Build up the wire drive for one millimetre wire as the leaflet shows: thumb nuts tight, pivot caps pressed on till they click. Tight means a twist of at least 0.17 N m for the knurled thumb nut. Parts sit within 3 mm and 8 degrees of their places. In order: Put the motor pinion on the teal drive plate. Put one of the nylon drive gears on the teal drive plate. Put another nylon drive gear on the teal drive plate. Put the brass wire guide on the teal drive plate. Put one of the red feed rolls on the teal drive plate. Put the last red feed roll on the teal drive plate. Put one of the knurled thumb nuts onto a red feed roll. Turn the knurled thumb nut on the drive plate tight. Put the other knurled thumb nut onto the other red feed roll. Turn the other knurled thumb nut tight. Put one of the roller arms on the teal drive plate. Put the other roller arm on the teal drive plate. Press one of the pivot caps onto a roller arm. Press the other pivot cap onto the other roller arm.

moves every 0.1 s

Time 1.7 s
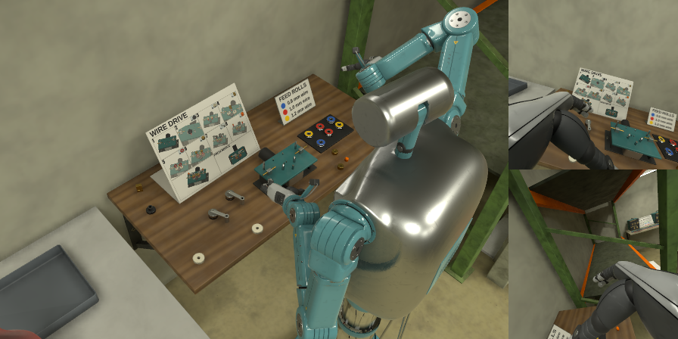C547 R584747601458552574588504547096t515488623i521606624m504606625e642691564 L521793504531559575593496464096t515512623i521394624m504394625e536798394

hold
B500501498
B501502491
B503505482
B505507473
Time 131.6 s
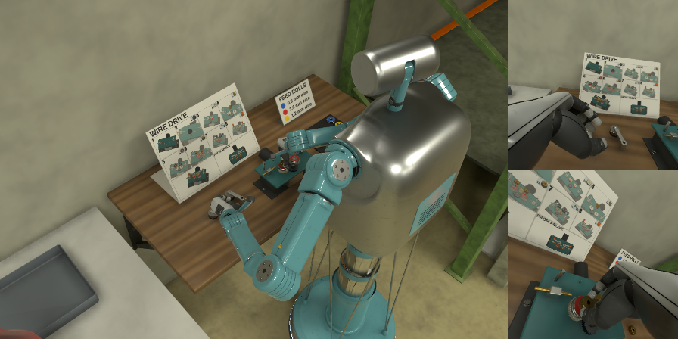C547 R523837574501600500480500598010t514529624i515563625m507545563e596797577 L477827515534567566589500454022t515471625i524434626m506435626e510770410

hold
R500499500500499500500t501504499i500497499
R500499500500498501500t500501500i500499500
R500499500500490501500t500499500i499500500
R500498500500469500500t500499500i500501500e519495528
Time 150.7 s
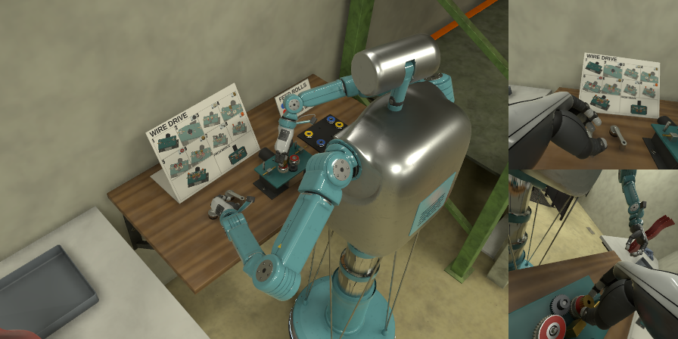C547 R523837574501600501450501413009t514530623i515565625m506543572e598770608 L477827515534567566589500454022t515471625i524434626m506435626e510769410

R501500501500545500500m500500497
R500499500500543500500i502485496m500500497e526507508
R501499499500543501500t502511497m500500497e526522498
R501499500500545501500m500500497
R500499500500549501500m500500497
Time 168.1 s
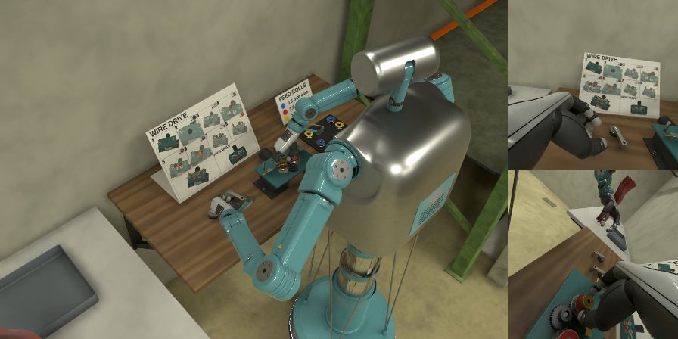C547 R523838575500600501420500440018t515524624i515570626m506543574e607771612 L477827515534567566589500454022t515471625i524434626m506435626e510770410

hold
hold
R500502500499500500500t500501500
R501503500t500504500i500497500
R501502499499501500500
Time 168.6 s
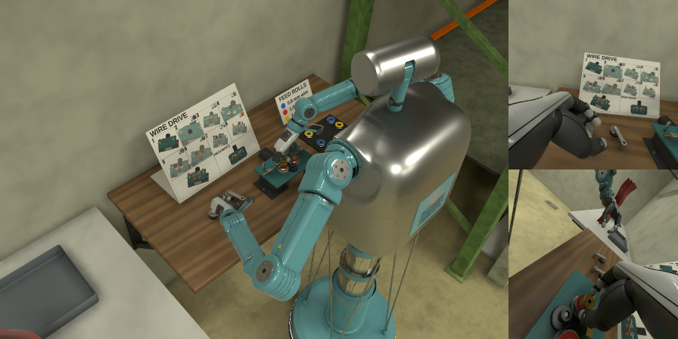C547 R523838575500600500420500439017t515525624i515569625m506544574e607771612 L477827515534567566589500454022t515471625i524434626m506435626e510770410

Rt500504500i500496500
R500500500500503500500t500504500i500496500
R500500500500507500500i500496500
R500501500500518499500t500499500i500501500
R501501500500530499500t501511497i501489497m500500499
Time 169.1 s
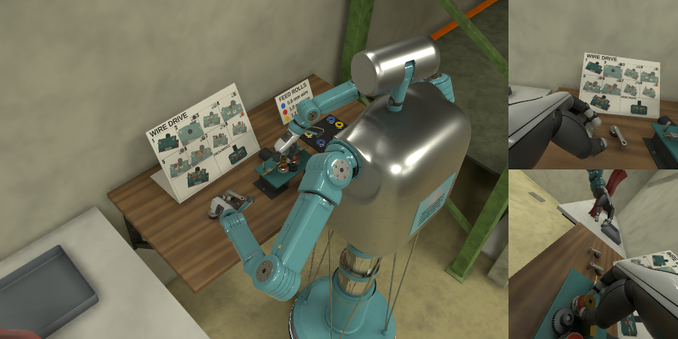C547 R524838574501600500410501456012t515529624i515566625m506543574e608772612 L477827515534567566589500454022t515471625i524434626m506435626e510770410

R500500500500537500500t502523492i503477492m500500497
R500499500500538501500t503531487i505469486
R500499501501539500500m500500497
R500499501501536500500t504530487i506469486m500500497
R499499501501524501500m500500497
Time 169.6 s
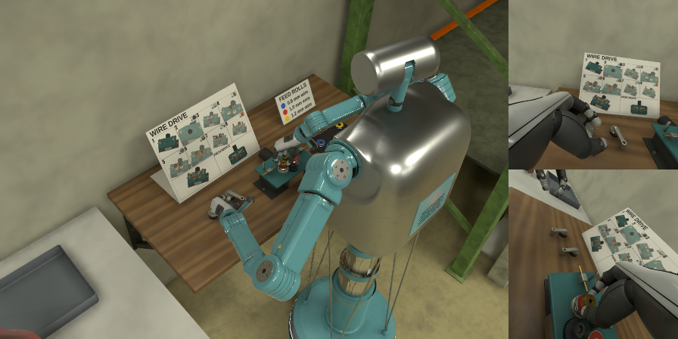C547 R524838574500600499402501519008t514532623i516564625m506544570e612784605 L477827515534567566589500454022t515471625i524434626m506435626e510770410

Rm500500497
Rt505530487m500500497
R500499501
Rm500500497
R500499501500503500500
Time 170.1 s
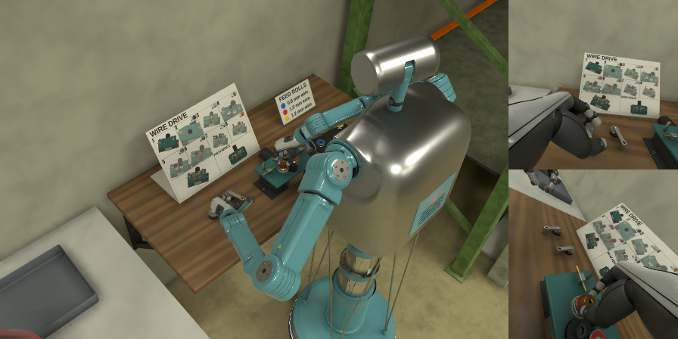C547 R524838574500600500403500523008t516531624i515564625m506544566e612786604 L477827515534567566589500454022t515471625i524434626m506435626e510770410

R500498501500508499500m500500497
R500498501500515499500
R500498501500522500500
R500498501501527500500t502531487m500501499
R500498501501529500500
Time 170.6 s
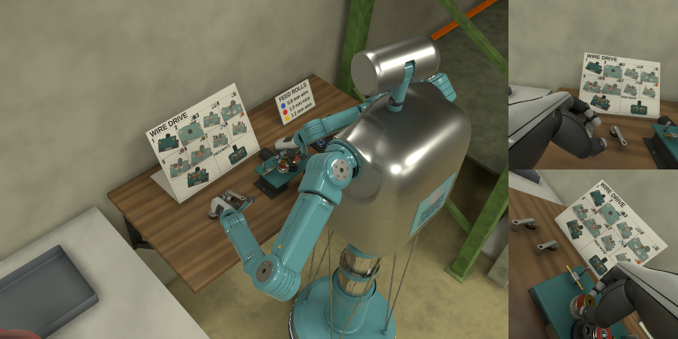C547 R524838574501600500417501556008t516531624i515563625m506544563e609791598 L477827515534567566589500454022t515471625i524434626m506435626e510770410

R500498501501530500500e484509480
R500498501501530500500
R500498501501523500500
R500498501500512500500
R501498501500503500500
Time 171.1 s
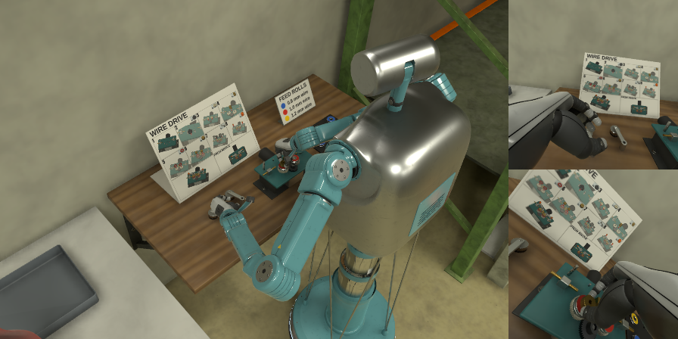C547 R523838574500600499443501582009t515531624i515563625m506545563e603795588 L477827515534567566589500454022t515471625i524434626m506435626e510770410

hold
hold
R501498501501505500500
R501498501501511500500
R501497501501514500500
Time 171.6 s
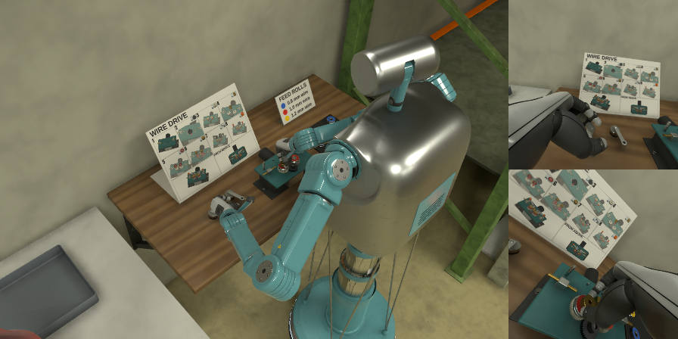C547 R523838574500600500450500587009t515531624i515563625m506545563e602795586 L477827515534567566589500454022t515471625i524434626m506435626e510770410

R501498501501514500500
R501498501500509500500
hold
hold
R501500500500500500500
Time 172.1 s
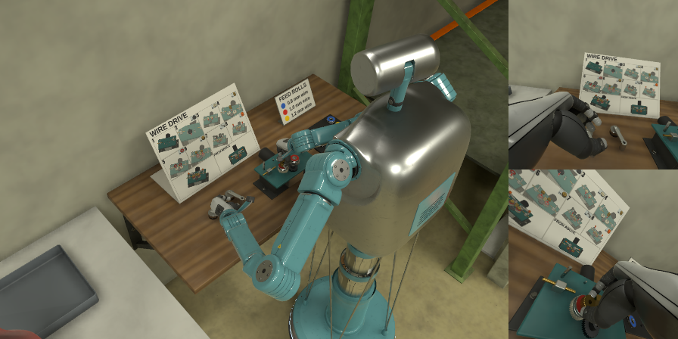C547 R523838574500600500462500593009t515531624i515563625m506545563e599796583 L477827515534567566589500454022t515471625i524434626m506435626e510770410

Rt504532486i506471487
hold
hold
R500500500500500500500
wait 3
Rt504530487i505472488
Rt502515496i502486496
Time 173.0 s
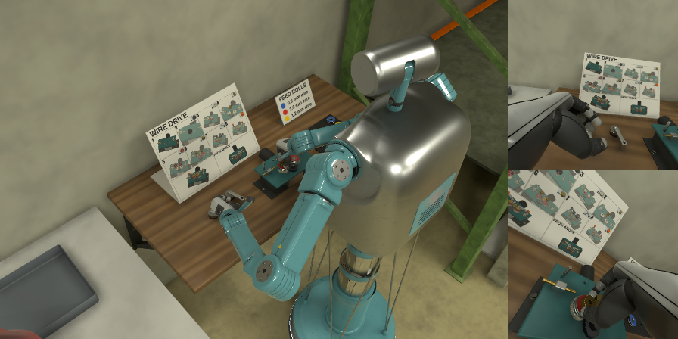C547 R523838574499600500463500593009t514531624i515563625m506545563e599796582 L477827515534567566589500454022t515471625i524434626m506435626e510770410

Rt500499500i499500500
Ri499501500
Rt500499500i500501500
Rt500499500i500502500
Rt500498500i500503500
Rt501494500i500506500m500500502
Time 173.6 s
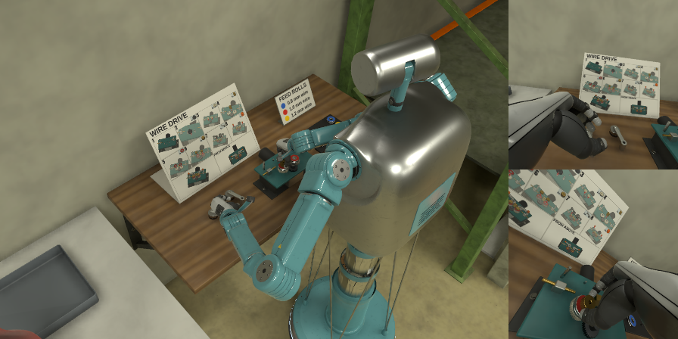C547 R523838574500600500463500593013t514527624i515566625m506545563e599796582 L477827515534567566589500454022t515471625i524434626m506435626e510770410

Rt501495500i500504500m500499506
Rt501497500i500502500m500501507
Rm500500506
Rm500500506
Rm500499504
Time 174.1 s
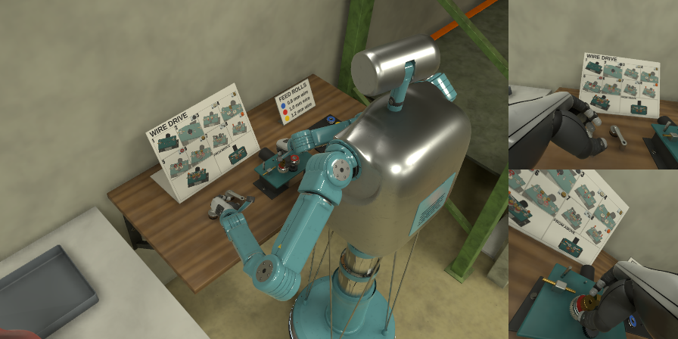C547 R523838574500600500463500593020t515523624i515570625m506544571e599796582 L477827515534567566589500454022t515471625i524434626m506435626e510770410

Rm500499503
Rm500500502
hold
R500500500500497500500t500501500
R501498501500487499500t501505499i501496499m500500499
R501497502501474499500t500501500i500500501m499500500
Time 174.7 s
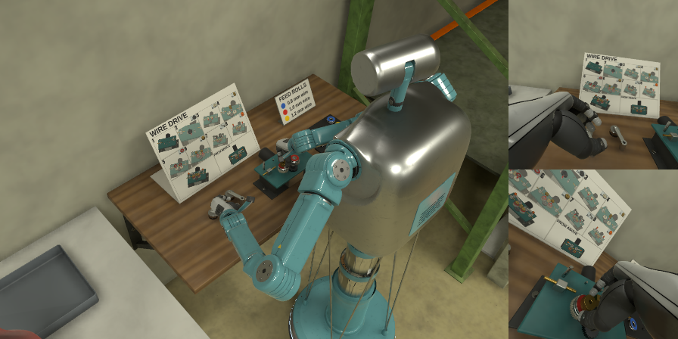C547 R524838574500600500456500590018t515524624i515570625m506544574e601796584 L477827515534567566589500454022t515471625i524434626m506435626e510770410

R501497501500459500500t501505499i501495499m500500499
R501499501499449500500t501509498i501491498m500500497e528482541
R500500500499445500500t500499501i499500500m500500501
R500500500499444500500
R500500499499443499500t499495501i499505501m500500502e510465536
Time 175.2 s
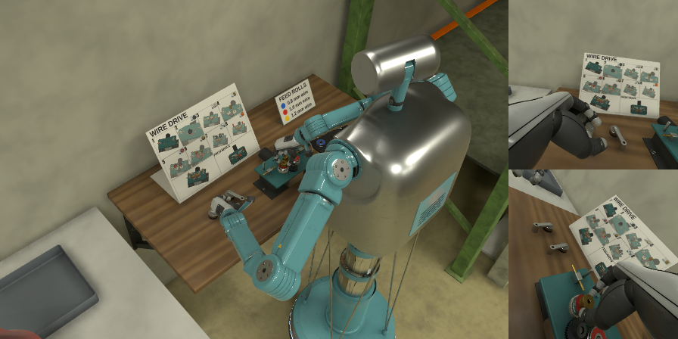C547 R524838574501600501403501523015t516526624i515568625m506543574e612786603 L477827515534567566589500454022t515471625i524434626m506435626e510770410

R500500500499445499500
R500499501498450500500i500501500
R499498501498456500500i500499500
R499498502499466501500i500499500
R498499501499482501500
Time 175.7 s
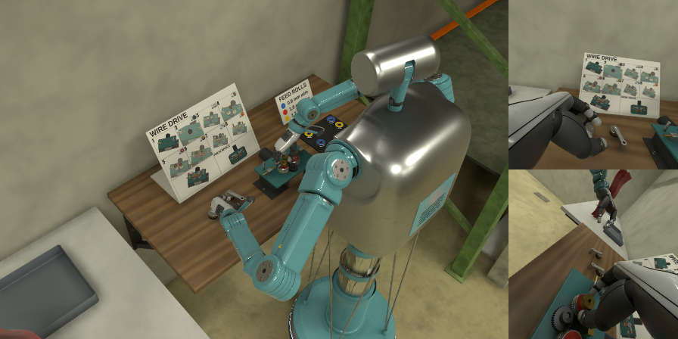C547 R524837575500600501418501443018t515524624i515569626m506543574e608771613 L477827515534567566589500454022t515471625i524434626m506435626e510770410

R499500500499494500500
hold
hold
R500501499t500502500i500497500
R500502498499500500500t500505500i500494500
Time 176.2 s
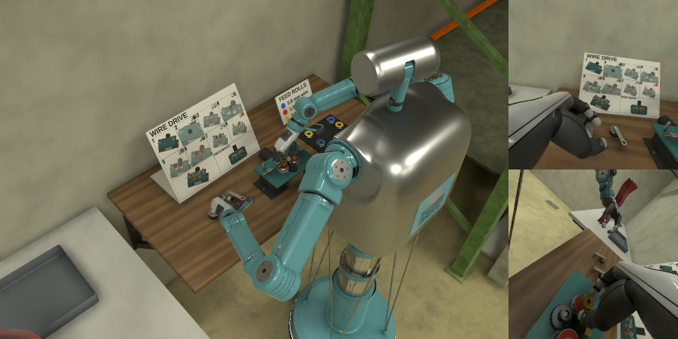C547 R524838575500600501421501439017t515524624i515569626m506543574e607770612 L477827515534567566589500454022t515471625i524434626m506435626e510770410

R500502498499501500500
Rt500505500i500494500
R500500500500503500500t500504500i500500499
R501501500500507500500t500506499i501492498
R501501501500518499500t501519494i503480493m500500497
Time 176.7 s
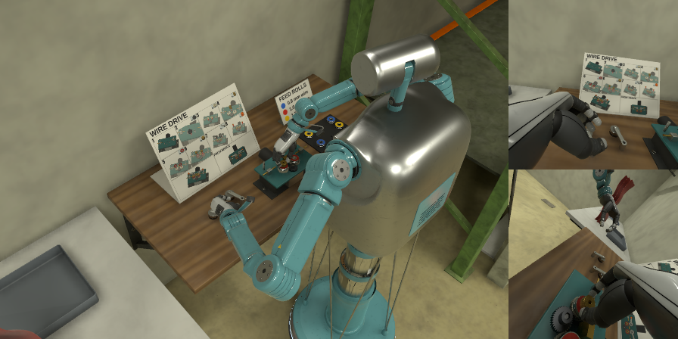C547 R524838574500600500418500443011t515529625i515565625m506544574e607771612 L477827515534567566589500454022t515471625i524434626m506435626e510770410

R501501500500530499500t503529488i505469487
R501501500501536500500t504531487i506467485m500500497
R500500500501538501500t506531487i506467485m500500497
R500500501500538500500t509530487m500500497
R500500502500536500500m500500497
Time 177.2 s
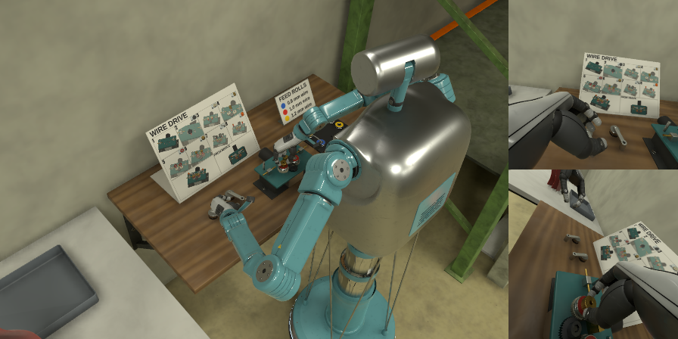C547 R524838574500600499400500493007t510531624i517563625m506544570e612781608 L477827515534567566589500454022t515471625i524434626m506435626e510770410

R500500502501524500500t511531487m500500497
R501499502
R501500502501502500500t512531486m500500497
hold
Ri505469485m500500497
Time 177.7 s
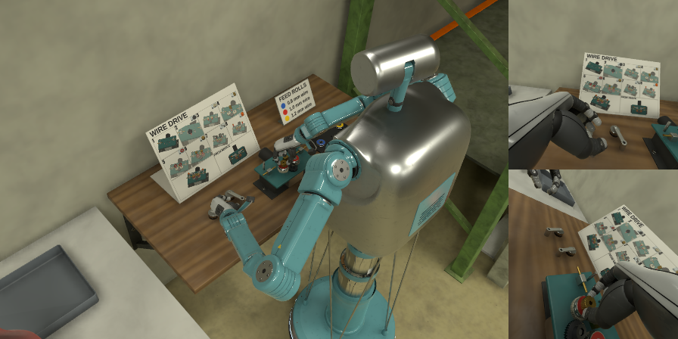C547 R523838574500600499402500520008t511531624i516563625m507544565e612785604 L477827515534567566589500454022t515471625i524434626m506435626e510770410

R501500502501503500500
R502500503501509500500t512532486m500501498
R502499503501513499500
R502500503501515499500
R502500503501513499500
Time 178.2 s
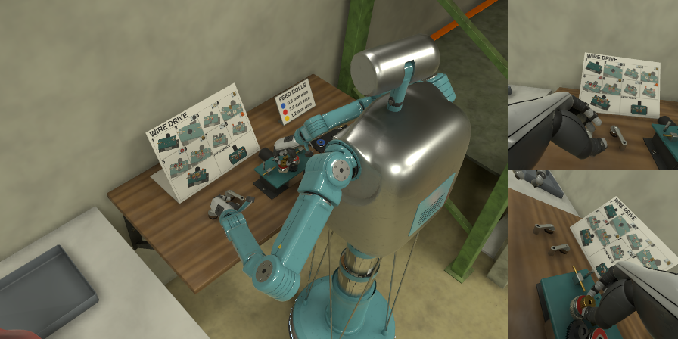C547 R523838574500600500406500535008t512531624i517563625m507545563e611787602 L477827515534567566589500454022t515471625i524434626m506435626e510770410

Rt512532486
hold
hold
R501500500500500500500
Rt513532486
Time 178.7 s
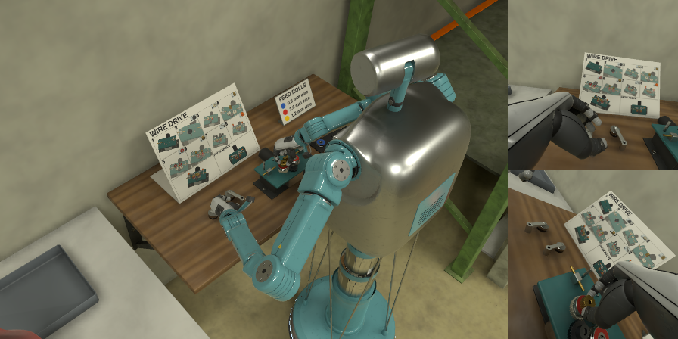C547 R523838574500600500408500540008t512531624i517563625m507545563e611788601 L477827515534567566589500454022t515471625i524434626m506435626e510770410

hold
hold
R500500500500500500500
hold
Rt514532485i504469485
hold
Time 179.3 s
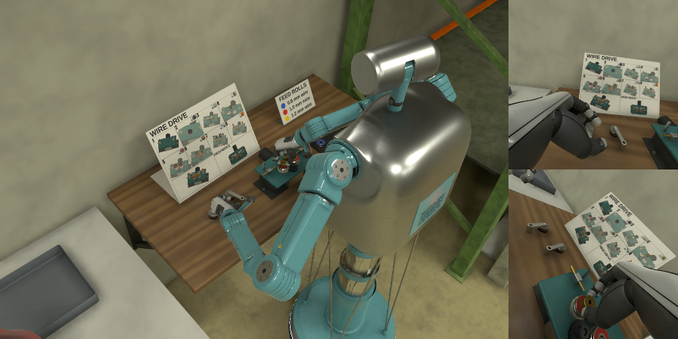C547 R523838574499600500408499539008t513531624i517563625m507545563e611788601 L477827515534567566589500454022t515471625i524434626m506435626e510770410

Rt510523492i502476491
Rt503507498i501493498
Rt499500500i501501500
Rt499499500i501501500
Rt500499500i501502500
Rt500498500i501502500
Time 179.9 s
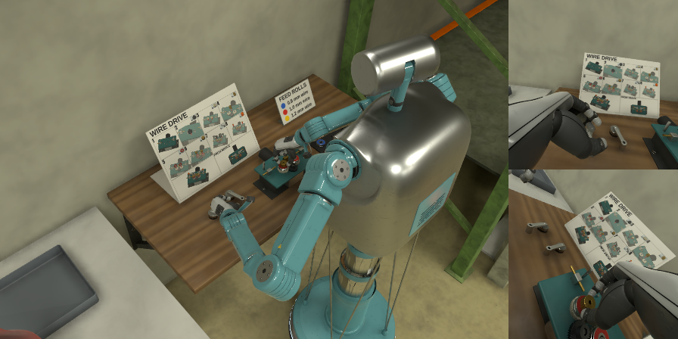C547 R523838574499600500408499539012t512528624i517566626m507545563e611788601 L477827515534567566589500454022t515471625i524434626m506435626e510770410

Rt501494500i501506500m500499502
Rt502494500i500506500m500499506
Rt502496500i498503500m500499508
Rm500499507
Rm500500506
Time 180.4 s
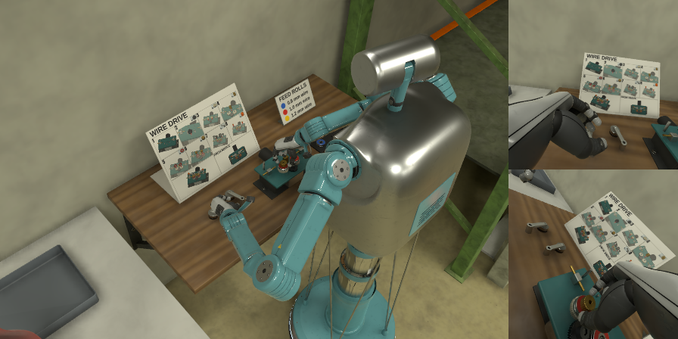C547 R523838574499600500408499539020t514523624i516571626m507543570e611789600 L477827515534567566589500454022t515471625i524434626m506435626e510770410

hold
hold
R501500502500501499500t501503501i500496500
R502500503t501504501i500494500
R501499503500501499500t501505500i500494500
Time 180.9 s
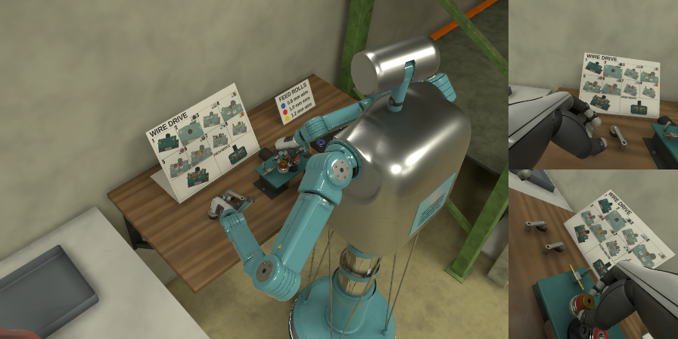C547 R524838575500600500408500540015t515525625i515567626m507543574e611788601 L477827515534567566589500454022t515471625i524434626m506435626e510770410

R501500501500502499500t500506500i500494500
R500500500500503500500t500506500i500499500
R500500500500507500500t500505500
R500500500500520500500t500501499i500495499
R500500500500530500500t501512496i502483495m500500499
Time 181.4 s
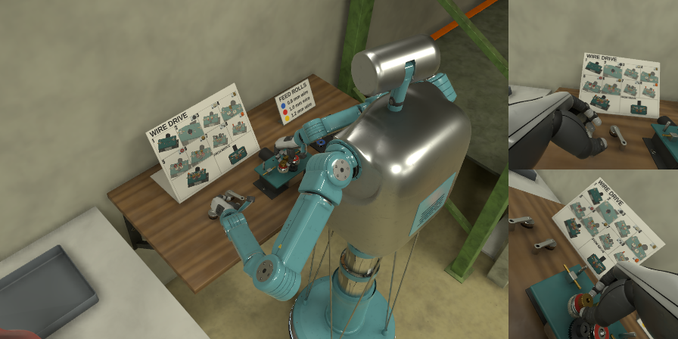C547 R524838575501600500419501558010t514529625i515564626m507543574e609790598 L477827515534567566589500454022t515471625i524434626m506435626e510770410

R500500499501523500500t503525490i505473489m500500497
R500500499501510500500t505533485i506467484
Rm500500497
Rt508530487m500500497
Rm500500497
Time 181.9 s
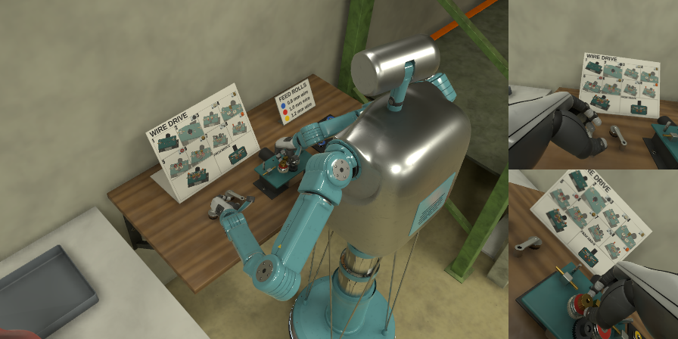C547 R524838575501600501428500570005t509533623i518561625m507544569e606793593 L477827515534567566589500454022t515471625i524434626m506435626e510770410

R499499497500503500500t513530487m500500497
R498499495499508501500i504469485m500500497
R497499493499512501500e489502490
R497499494499514500500t515530487m500500497
R498498495500512500500
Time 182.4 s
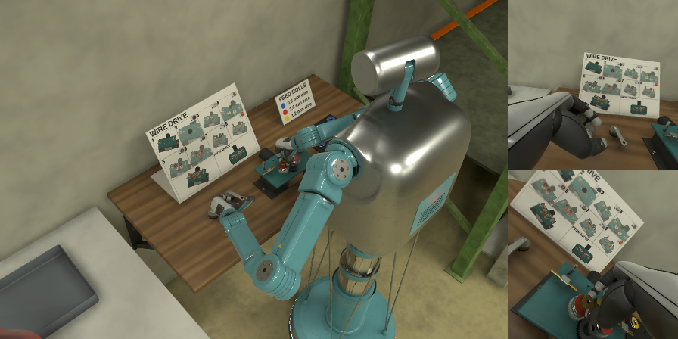C547 R524838575500600500440500580005t506533623i517561625m507544566e603794590 L477827515534567566589500454022t515471625i524434626m506435626e510770410

Rt518530487m500501498
hold
hold
R495498493
R499500499500500500500t517528487i506471486m500501499
hold
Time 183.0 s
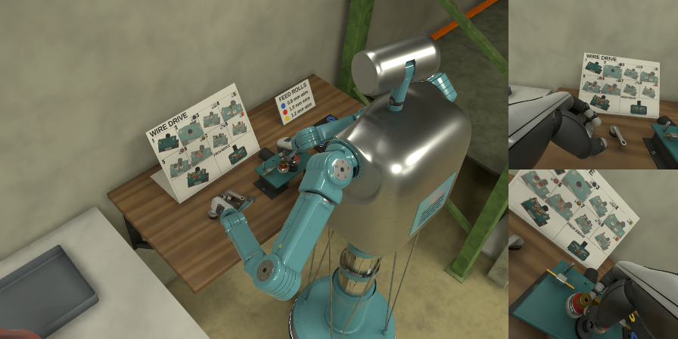C547 R526839576502600501445500583001t513535623i516557624m507545563e603794589 L478826515534567566589500454022t515471625i524434626m506435626e510770410

hold
Rt504526488i505475487
hold
Rt504524490i505476488
Rt505502499i502492496
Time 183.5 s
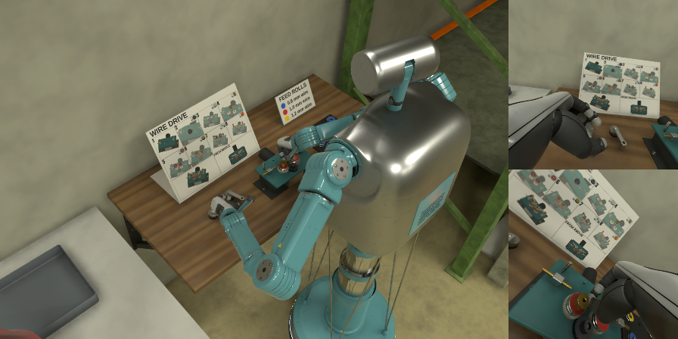C547 R525839577502600502445500584000t513550617i517552623m507545563e603794589 L477827515534567566589500454022t515471625i524434626m506435626e510770410

Rt502485505i500504502
Rt502483505i500506502
Rt502482504i500505501
Ri500504500
Rt505483504i500504500
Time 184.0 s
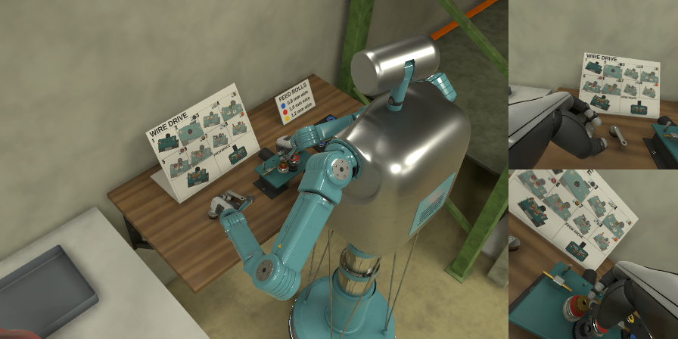C547 R524838577501600502445499584000t509544617i517560624m507545563e603794589 L477827515534567566589500454022t515471625i524434626m506435626e510770410

Rt506475507i499509501m500500503
Rt508472508i499509501m500498507
Rt510469508i499508501m500498507
Rt512467507m499499508
Rt515467505i499502500
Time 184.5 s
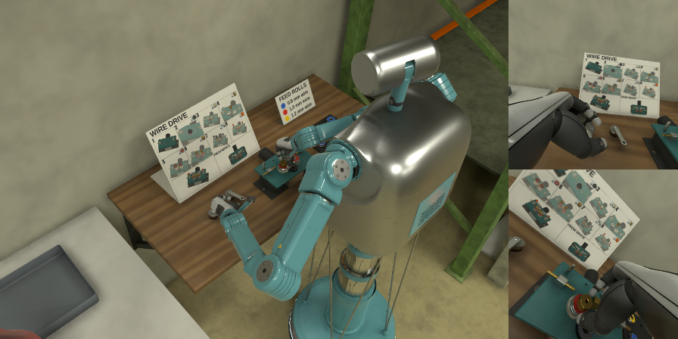C547 R524838575501600501444500583028t518514625i516570626m506543572e603794589 L477827515534567566589500454022t515471625i524434626m506435626e510770410

Rt504494501
Rt496510500m500500502
Rt494515499
hold
Rt498506499
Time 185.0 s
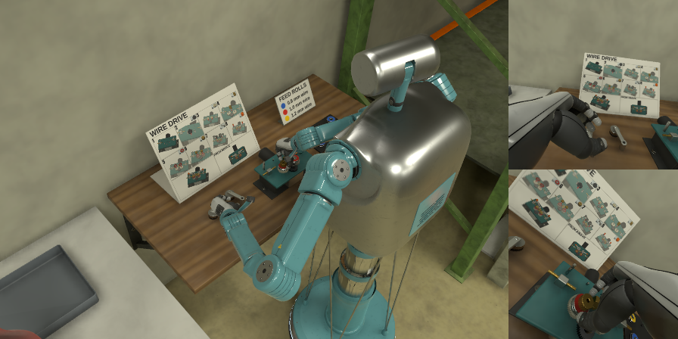C547 R524838575501600501444500583022t516521624i515571626m506543574e603794588 L477827515534567566589500454022t515471625i524434626m506435626e510770410

hold
hold
hold
R501499500499500501500
R501499501499499501500
hold
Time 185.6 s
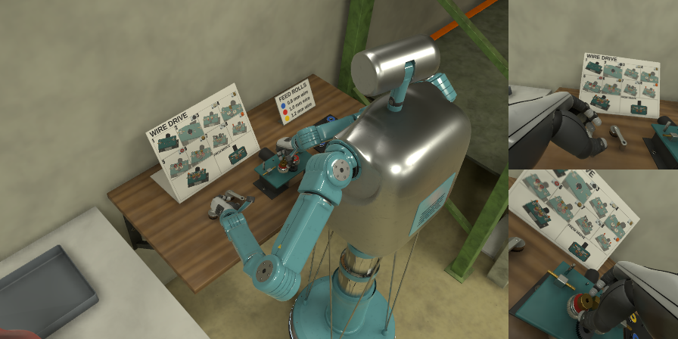C547 R524838575500600500444500583019t515523624i515571626m506543574e604795589 L477827515534567566589500454022t515471625i524434626m506435626e510770410

hold
hold
R495499494500495500500
R492499490500487500500
R494499492500471500500
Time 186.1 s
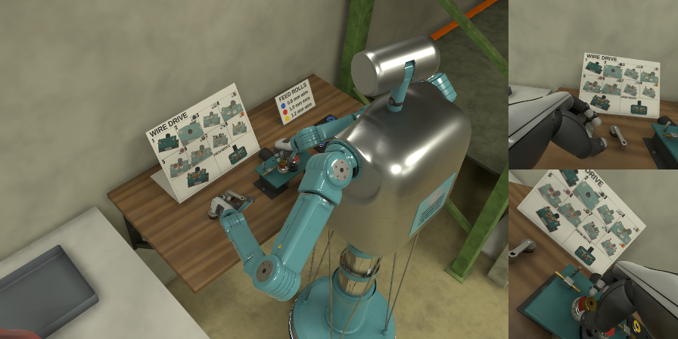C547 R523838573500600500437500578019t515523624i515571626m506543574e603794589 L477827515534567566589500454022t515471625i524434626m506435626e510770410

R498500497500456500500e520483533
R500500500499448500500
R501500501499450500500
R500499500499468501500
R500499500
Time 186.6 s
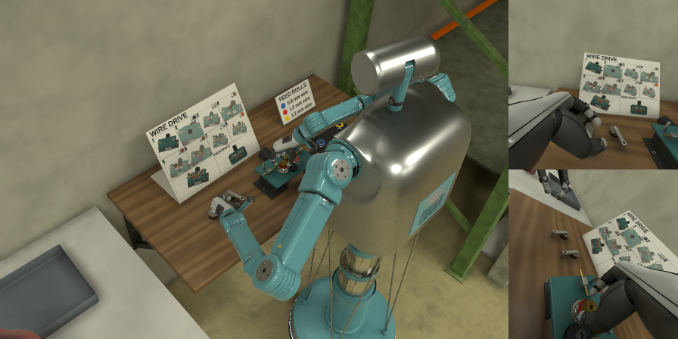C547 R522838573500600501401500513019t515523624i515571626m506543574e611784604 L477827515534567566589500454022t515471625i524434626m506435626e510770410

R500500500499498500500
hold
hold
Rt500503500i500495500
hold
Rt500503500i500495500
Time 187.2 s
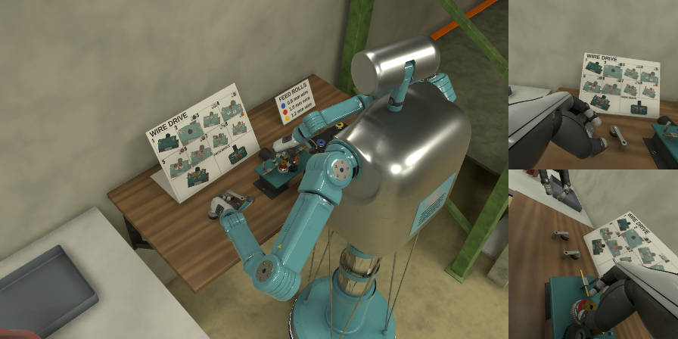C547 R522838572500600500401500511016t515525624i515568626m506543574e611784605 L477827515534567566589500454022t515471625i524434626m506435626e510770410

Rt500504500i500495500
Rt500499500i500495500
Rt500498500i500494500
Ri500494500
Ri500494500
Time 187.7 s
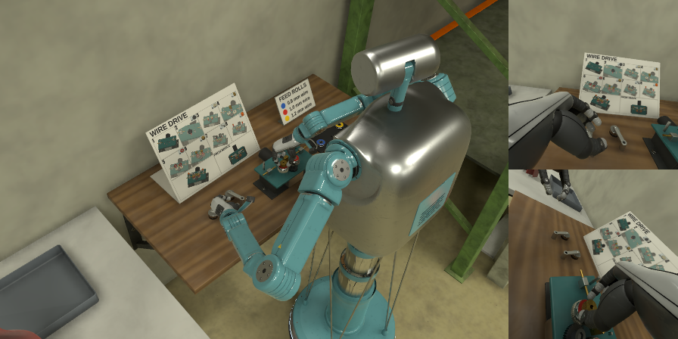C547 R522838573500600500401500511013t515524624i515560626m506543574e611784605 L477827515534567566589500454022t515471625i524434626m506435626e510770410

Ri501494500
Rt501505499i501495498
Rt501515497i502485494m500500497
R501500500t502524493i504478489
Rt502526492i505474488m500500497
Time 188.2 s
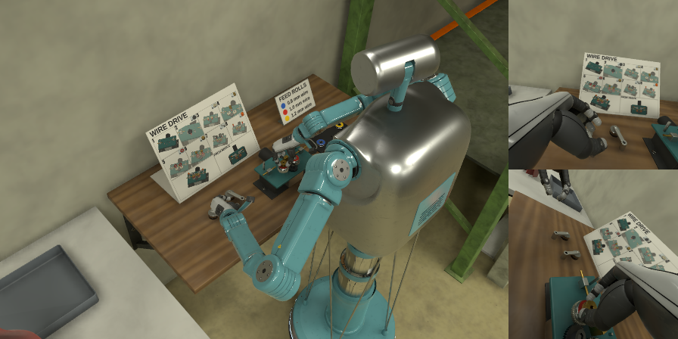C547 R522838572500600500401500511008t516528624i516557625m506544572e611784605 L477827515534567566589500454022t515471625i524434626m506435626e510770410

Rt502527490i506472485m500500497
R500499504501500500500t501526490i504475486m500500497
R500500506t501522490i504481489m500500497
Rm500500497
R500500501500500500500t497497502i498511505m500500506
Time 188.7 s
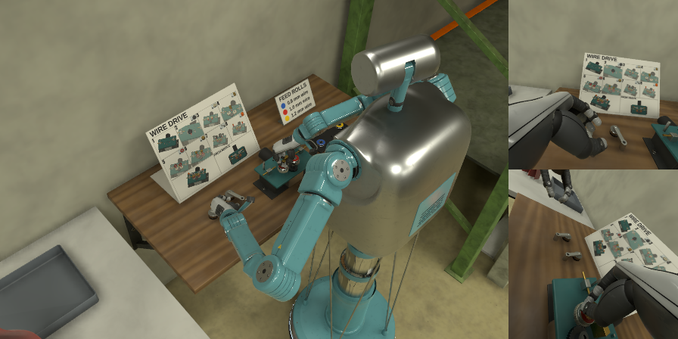C547 R522838571500600499401500511000t518537622i518543621m506544568e611784604 L477827515534567566589500454022t515471625i524434626m506435626e510770410

Rt497501502i498507504
Rt498503502m500500506
Rt499505501
R500500500500500500500t499506500
Rt499507499i500500501
